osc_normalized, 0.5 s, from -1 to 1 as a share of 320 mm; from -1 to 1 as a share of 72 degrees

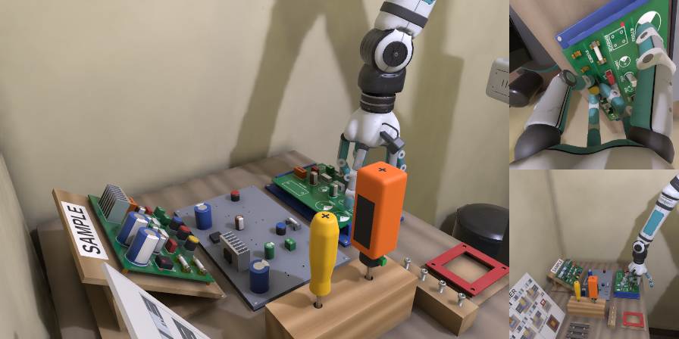R 458 -24 42, 5 0 -100, 52 -86 3, 10, tips 0 -13 144, 89 -29 145, 9 10 144, -8 11 145, -89 -29 145. Base. Camera 790 604 420, -16 -88 -45, -98 19 -3

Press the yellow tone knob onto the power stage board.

[0.004, -0.001, 0.053, 0.000, 0.000, 0.000, 0.84, 0.000, -0.074, 0.046, 0.000, 0.000, 0.000, 0.041, 0.049, 0.037, -0.039, 0.053, 0.037, 0.000, 0.000, 0.000, 0.000, 0.000, 0.000]
